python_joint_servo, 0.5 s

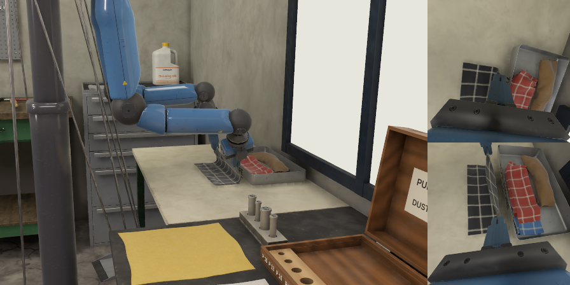R joints 6 -2 91 43 -82 74, 461 -107 878, 19 66 -73, 97 0 26, 2. L joints -22 -1 98 -17 -88 -67, 460 133 876, 25 21 -95, 97 0 26, 2. Torso joints 786. Base. Camera -31 -1522 1289, 27 93 -23, 96 -28 1
right.servo_j([0.111, -0.037, 1.582, 0.747, -1.432, 1.299])
right.gripper.move(0.002)
left.servo_j([-0.379, -0.020, 1.708, -0.292, -1.529, -1.174])
left.gripper.move(0.002)
torso.move(0.786)
base.move(0.000, 0.000, 0.000)

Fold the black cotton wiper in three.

right.servo_j([0.139, -0.171, 1.616, 0.833, -1.238, 1.051])
right.gripper.move(0.000)
left.servo_j([-0.465, -0.181, 1.760, -0.417, -1.273, -0.991])
left.gripper.move(0.000)
